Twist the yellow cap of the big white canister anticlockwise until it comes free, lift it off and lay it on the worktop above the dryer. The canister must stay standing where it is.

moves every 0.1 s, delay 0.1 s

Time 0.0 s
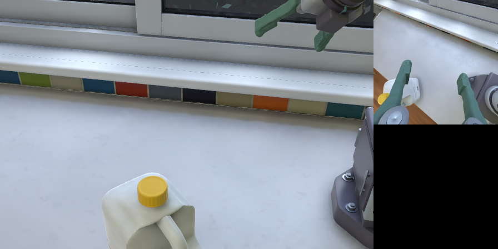C537 R545583423466578553594532513100

hold
R495502496496508505500
R487505489491520512500
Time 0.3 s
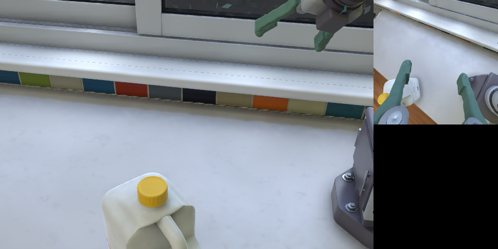C537 R545583423466578553594533511100

R479507482486529518500
R473508477482535521500
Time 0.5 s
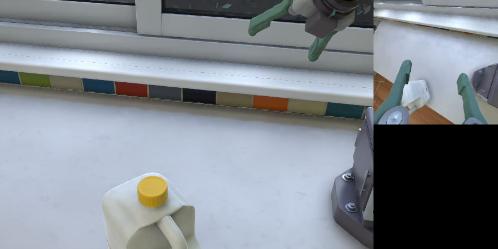C537 R541584419467579553590544491100

R470510474480539522500
R469511474479541521500
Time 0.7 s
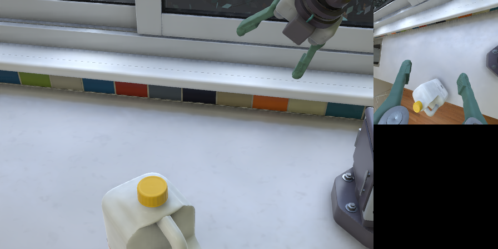C537 R535586414468580551574554460100

R469510473478542520500
R468510473478544519500
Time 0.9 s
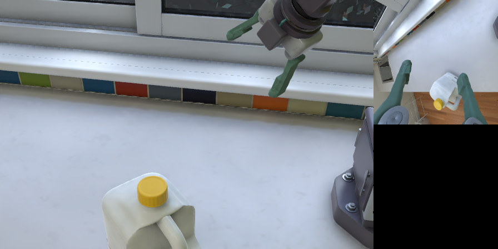C537 R528589408471583547548555432100

R469511473478544518500
R469511472478545516500
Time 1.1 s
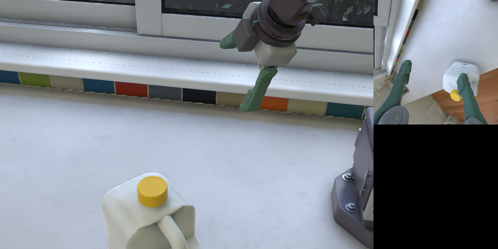C537 R521591402474587543513547413100

R469511472478545513500
R469511473478546511500
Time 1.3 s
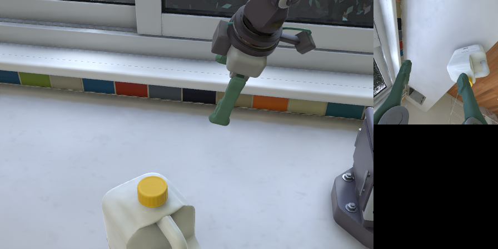C537 R514594396478590537478532408100

R469512473479548509500
R470513473480548507500
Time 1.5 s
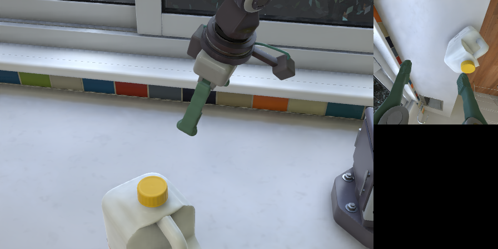C537 R507596390482594530444515419100

R470514473481548504500
R470515473481549502500
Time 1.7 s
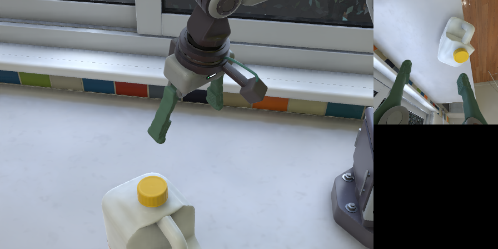C537 R500599384488597521417502444100

R473517476483549500500
R478519480486550498500
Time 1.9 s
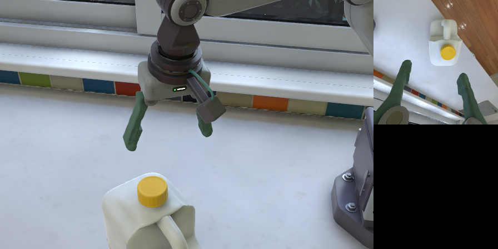C537 R494603378493599512402496478100

R485518485489546498500
R492514492493538498500
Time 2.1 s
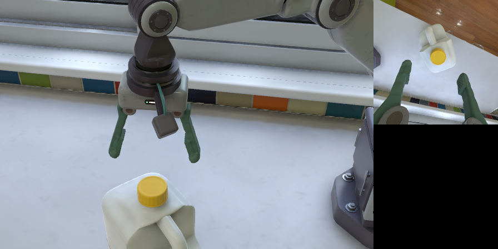C537 R489607374498600505401497516100

R496508496496526499500
R498504499498512500500
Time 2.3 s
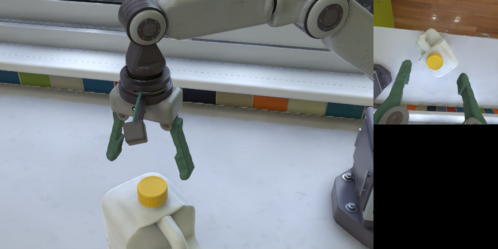C537 R488610373500600501409500541100

hold
hold
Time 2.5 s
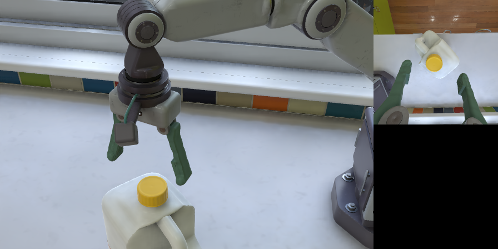C537 R488611373500600500412500547100

hold
R502510499500500500472
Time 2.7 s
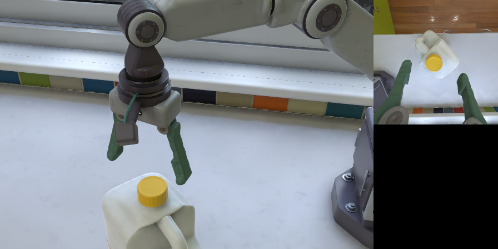C537 R488610373500600500411500546100

R503520499
R502523499
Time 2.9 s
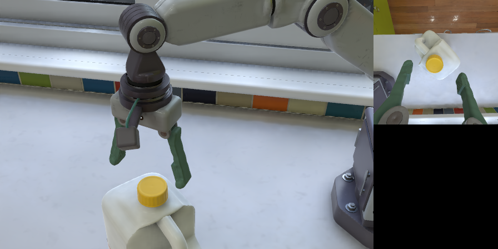C537 R488614372500600500411500547089

R501521499
R500516499
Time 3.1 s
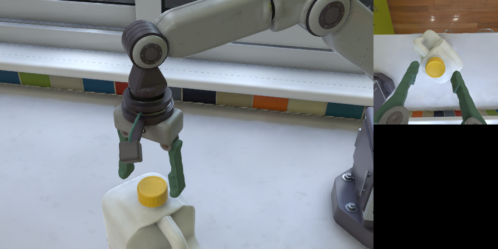C537 R489619372500600500411500546072

R500511500
R500506500
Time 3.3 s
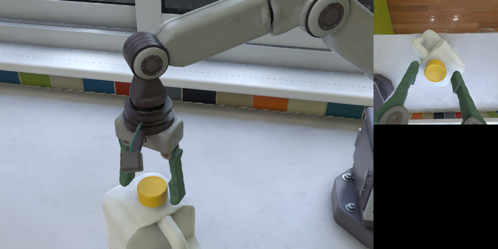C537 R489622372500600500411500546072

R500502500
hold
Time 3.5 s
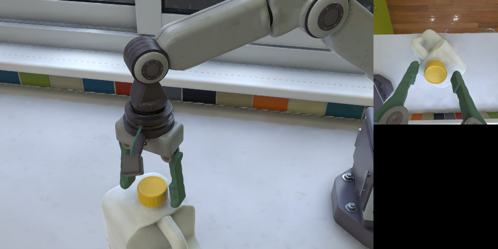C537 R489623372500600500411500546072

hold
R500500500500500500460
R500500500500500500460
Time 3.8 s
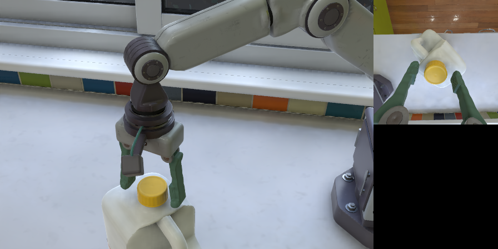C537 R489623372500600500411500546072

R500500500500500500460
R500500500500500500460
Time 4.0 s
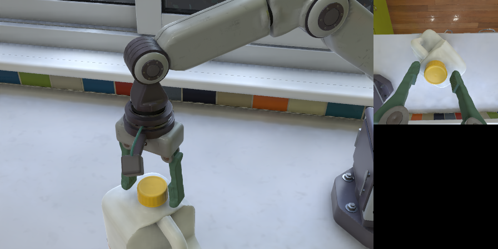C537 R489623372500600500411500546061

R500500500500500500460
R500500500500500500490
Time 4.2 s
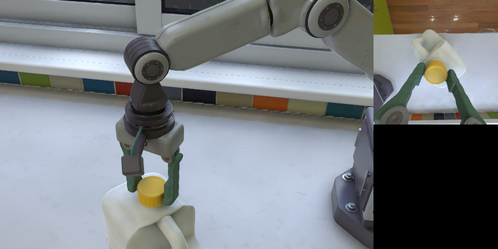C537 R489623372500600500411500546046

R500501500500500500490
R500505500500500500490
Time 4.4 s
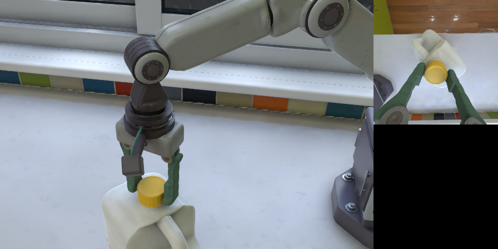C537 R489623372500600500411500546046

R499510500
R499511500501497500500
R499511500501494500500
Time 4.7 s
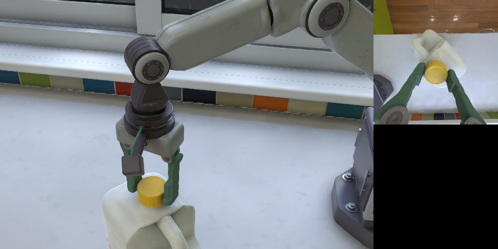C537 R489623372500600500411500546046

R499511500500489500500
R500511500501483500500
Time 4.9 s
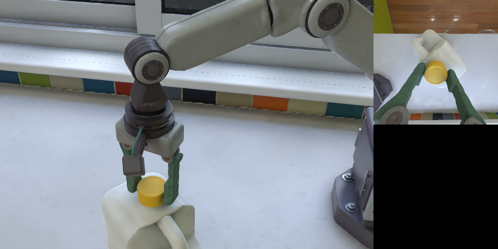C537 R489623372500600499410500544046

R500511500501478500500
R501511500501474500500
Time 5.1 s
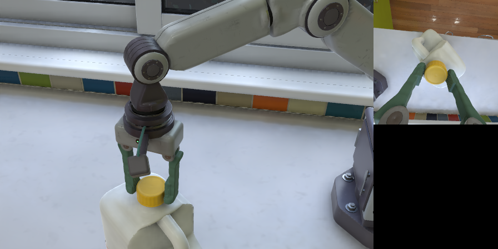C537 R489623372499600499406500534046

R501511500501468500500
R501511500502465500500
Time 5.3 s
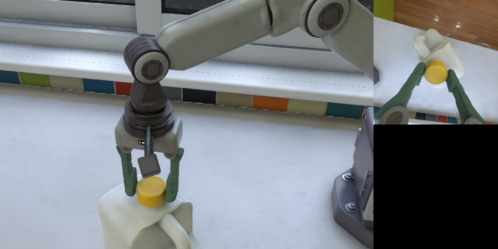C537 R488623372499600499401499517046

R501511500502476500500
R501511500501490499500
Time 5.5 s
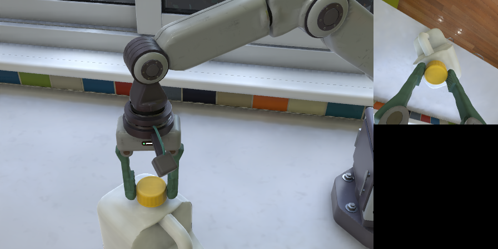C537 R488623372499600499400499494046

R501511500501496499500
hold
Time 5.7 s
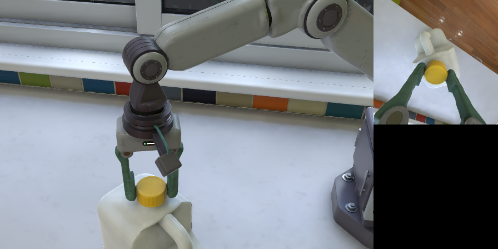C537 R488623372500600499400500491046

R501510500501494500500
R501508500501475500500
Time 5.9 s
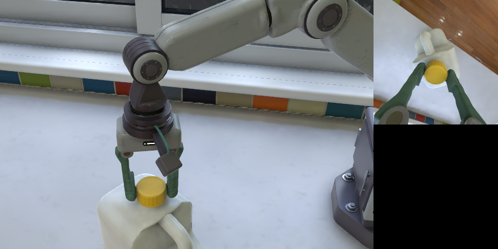C537 R488623372500600499401500489046

R501505500502455500500
R501502500502446501500
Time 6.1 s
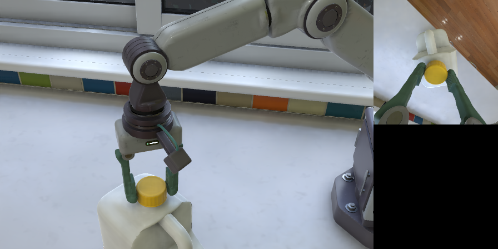C537 R488623372500600499406500466046

R502500500501444501500
R502500500501444501500
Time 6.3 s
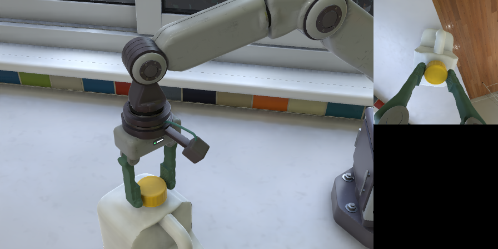C537 R488623372500600500428500431046

R502500500501444501500
R502500500501444500500
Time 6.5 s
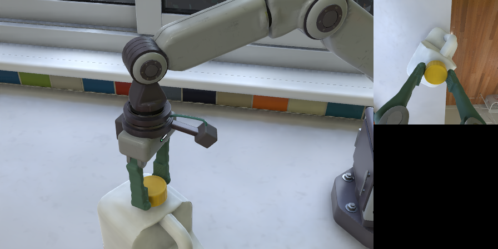C537 R488623372500600500462500407046

R502500500501444500500
R502500501501444500500
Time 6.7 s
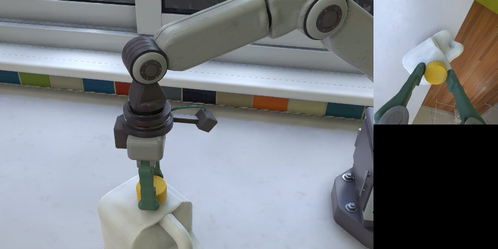C537 R488623372500600500503500400046

R502500501501445501500
R502500501501444501500
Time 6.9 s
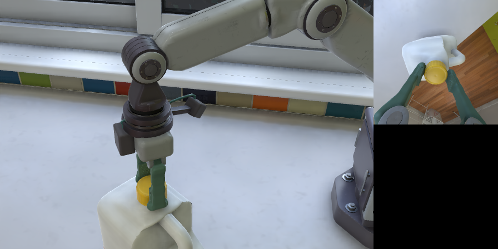C537 R488623372500600499543499410046

R502500501502444501500
R501500501502445501500
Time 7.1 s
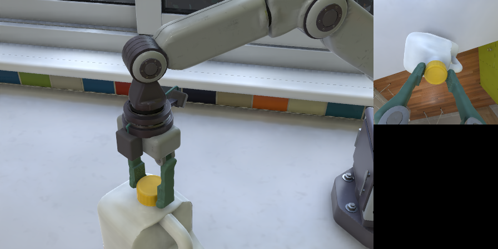C537 R488622372500600499577499436046

R501500501502445501500
R501500501502444502500
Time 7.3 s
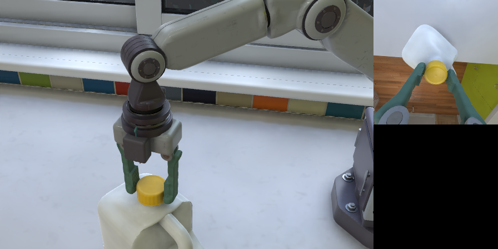C537 R489622372501600499596498472046

R501500501502444503500
R500500501501445503500
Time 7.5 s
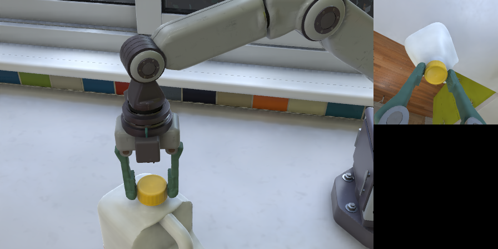C537 R489622372502600499599498513046

R499500501501444503500
R499500500500444503500
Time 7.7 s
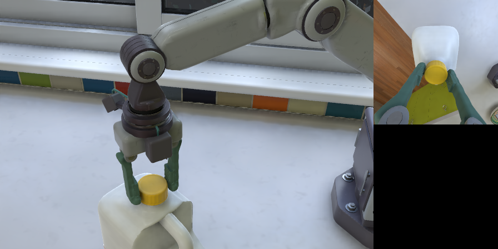C537 R489622372502600500585498552046

R499500500500444503500
R499497500499444503500
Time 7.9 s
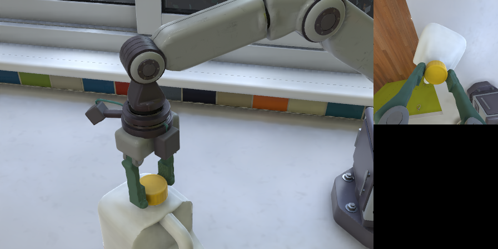C537 R489622372502600501557498582046

R500495500499447502500
R499494500498468502500
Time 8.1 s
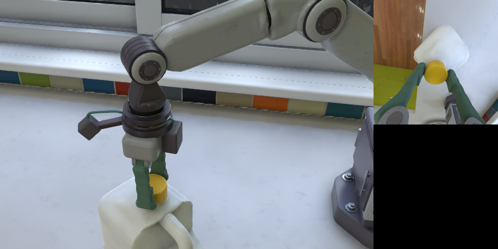C537 R489622372500600501518499598046

R500497500499489500500
hold
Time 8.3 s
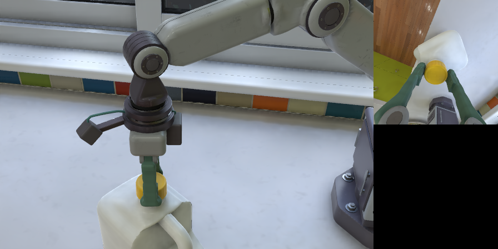C537 R489621372500600500500500600046

hold
R500489500
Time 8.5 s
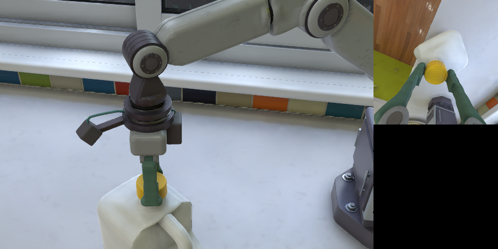C537 R489621372500600500499500600046

R501478502
R506476512500502500500
